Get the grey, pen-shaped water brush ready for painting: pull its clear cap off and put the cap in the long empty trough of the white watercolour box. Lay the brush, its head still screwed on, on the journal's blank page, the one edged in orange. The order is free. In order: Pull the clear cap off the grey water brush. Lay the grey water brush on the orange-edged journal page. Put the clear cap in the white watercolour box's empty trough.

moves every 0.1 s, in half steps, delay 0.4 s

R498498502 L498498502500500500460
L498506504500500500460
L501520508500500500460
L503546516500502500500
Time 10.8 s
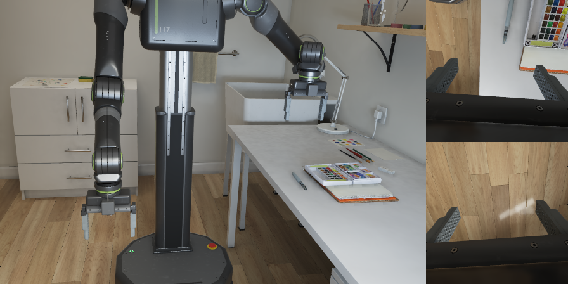C518 R436647487500600500598500519110e420561552 L578579568500600500598500519110e595542637

L506570524500504498460
L508586530500504498460
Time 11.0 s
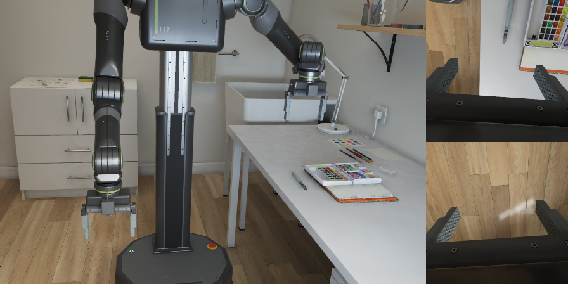C518 R436647487500600500598500519110e420561552 L578580569500600500598500519109e594543638

L508594532498504500470
L508598532498504500500
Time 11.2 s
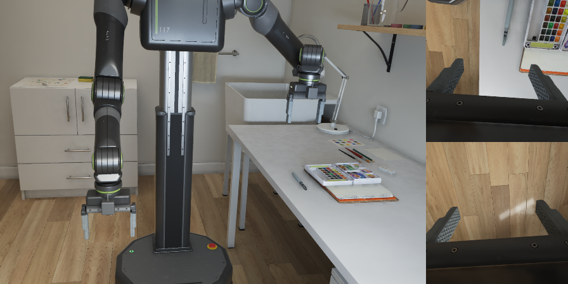C518 R436647487500600500598500519110e420561552 L578585570499600500598500518080e591545640

L510598529500504498500
L508594530500504498500
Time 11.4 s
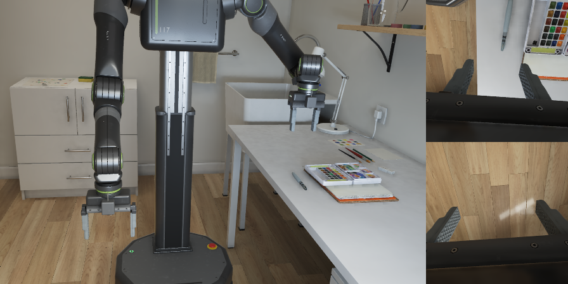C518 R436647487500600500598500519110e420561552 L580594573500600501599500517051e585549645

L508590528500504500500
L508572524
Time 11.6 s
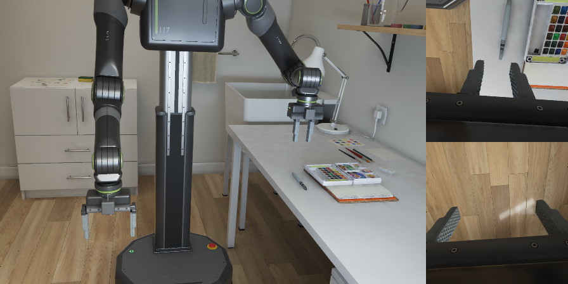C518 R436647487500600500598500519110e420561552 L581606576500600500599500515036e579552650

L503546518498502498500
L501524510
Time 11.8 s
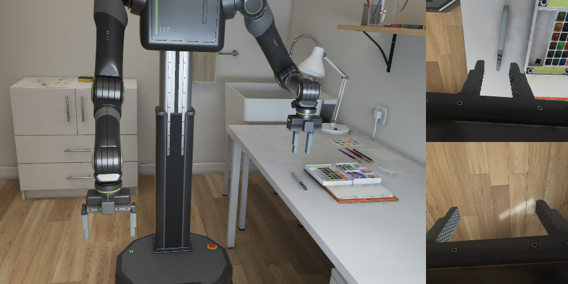C518 R436647487500600500598500519110e420561551 L582616579500600500599500514036e574555652

L498508504500500500500
hold
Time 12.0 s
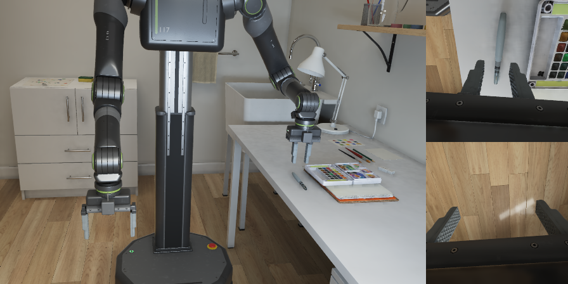C518 R436647487500600500598500519110e420561551 L583625582499600500599500513036e570557653

hold
hold
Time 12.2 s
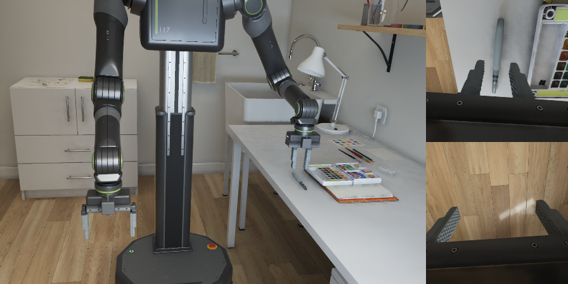C518 R436647487500600500598500519110e420561551 L583628583500600500599500512036e568557653

hold
hold
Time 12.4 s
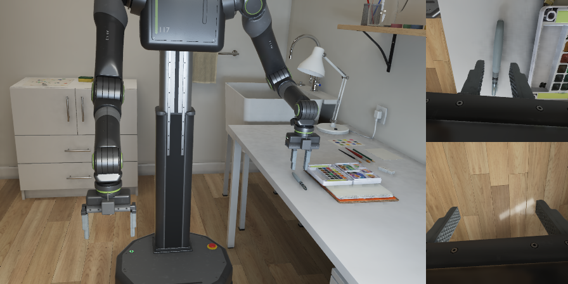C518 R436647487500600500598500519110e420561551 L583629583500600500599500512036e568557653

L498496502
hold
L498496502
hold
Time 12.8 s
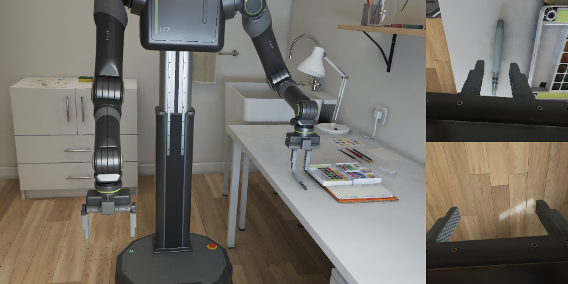C518 R436647487500600500598500519110e420561551 L583629583500600500599500512036e568557653

hold
L498514500
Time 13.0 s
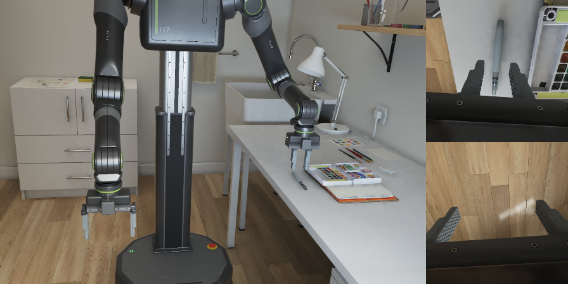C518 R436647487500600500598500519110e420561551 L583628583500600500599500512036e568557653

L498532500
L498546500
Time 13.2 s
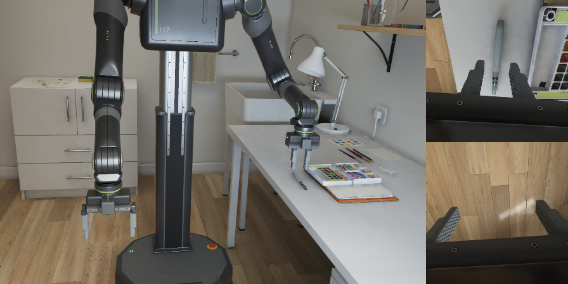C518 R436647487500600500598500519110e420561551 L583628583500600500599500512036e569557653

L498548502
L498534502
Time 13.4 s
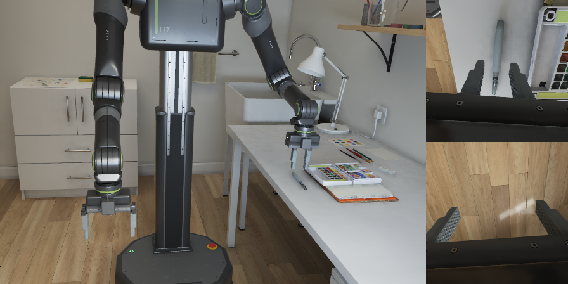C518 R436647487500600500598500519110e420561551 L583630583500600500599500512036e568558653

L500516502
hold
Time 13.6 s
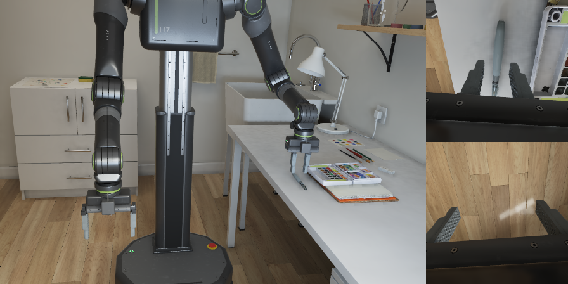C518 R436647487500600500598500519110e420561551 L583635583500600500599500512036e566560651

hold
L498498500500500500473
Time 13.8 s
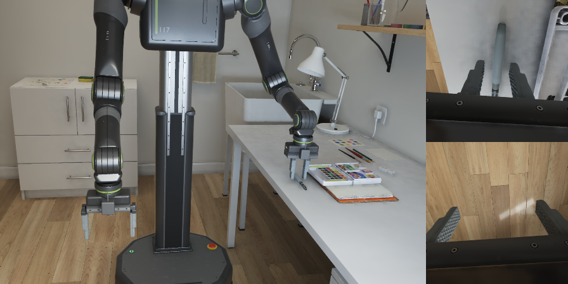C518 R436647487500600500598500519110e420561551 L583639583500600500599500512036e564561650

hold
hold
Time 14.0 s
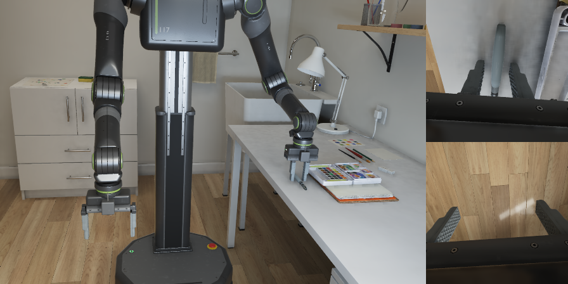C518 R436647487500600500598500519110e420561551 L583640583500600500599500512036e564561650

hold
hold
hold
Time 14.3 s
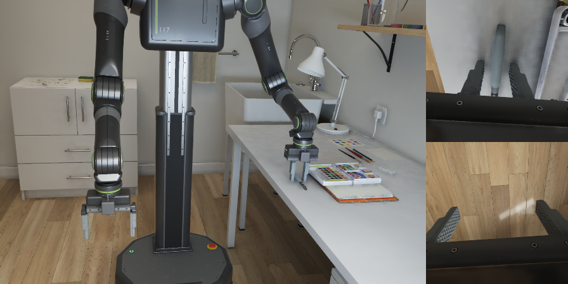C518 R436647487500600500598500519110e420561551 L583640583500600500599500512036e564561650

hold
hold
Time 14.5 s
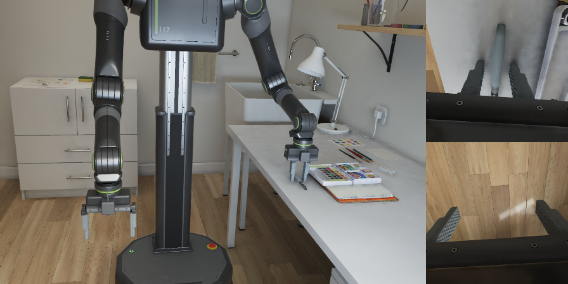C518 R436647487500600500598500519110e420561551 L583640583500600500599500512027e564561650

hold
hold
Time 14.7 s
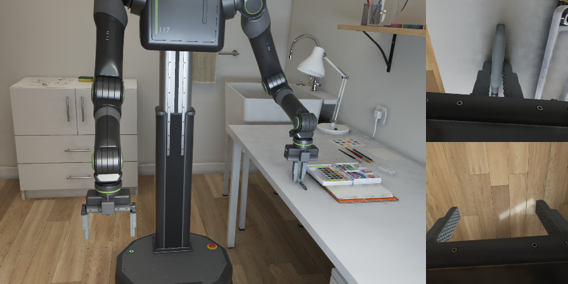C518 R436647487500600500598500519110e420561551 L583640583500600500599500512015e564561650

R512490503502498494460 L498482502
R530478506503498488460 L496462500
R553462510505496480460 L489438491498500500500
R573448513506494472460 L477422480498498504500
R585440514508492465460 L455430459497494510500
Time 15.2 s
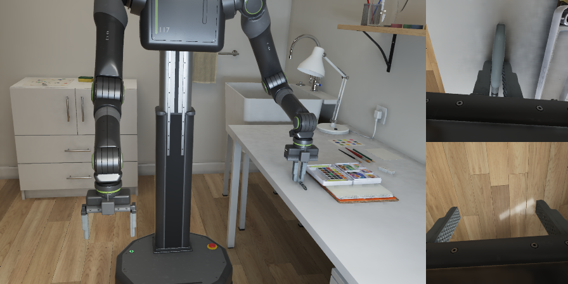C518 R436647487500600500598500519110e420561552 L583640583500600500599500512015e564561650

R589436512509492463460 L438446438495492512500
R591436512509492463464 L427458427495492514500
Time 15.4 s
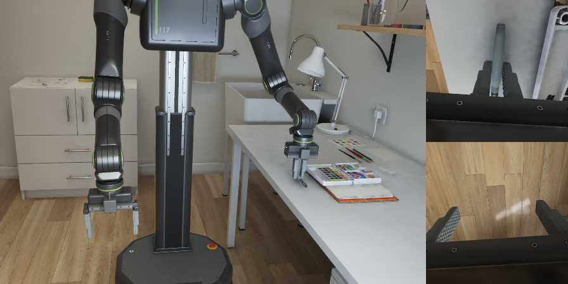C518 R441644487506600502598494520099e421562553 L582634583500600500599500512016e566559652

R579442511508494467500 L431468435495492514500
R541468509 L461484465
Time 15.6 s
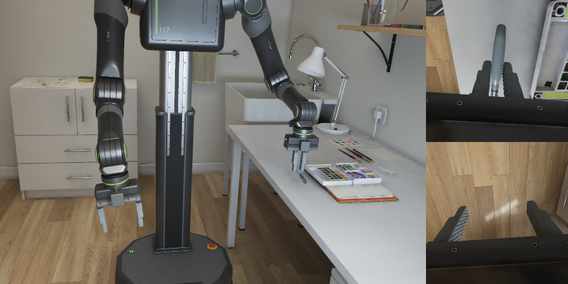C518 R450637489518598505596482522071e422562554 L579626580498600499599502513017e567559650

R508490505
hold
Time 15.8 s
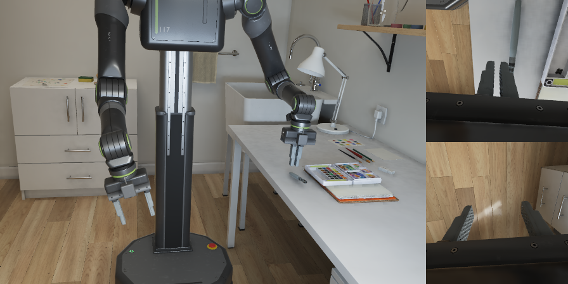C518 R460630490531595509591468524054e423562554 L572620572493600496598508516007e564563644

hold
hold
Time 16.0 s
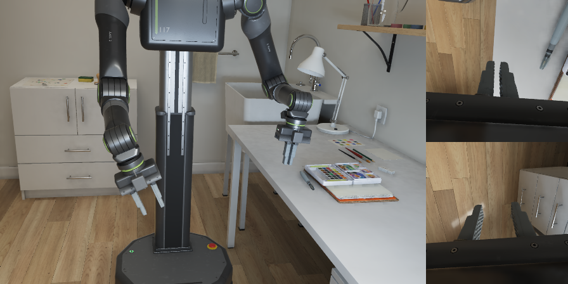C518 R468625491541591512587458525034e425562554 L566618565488599494597513519007e562565641

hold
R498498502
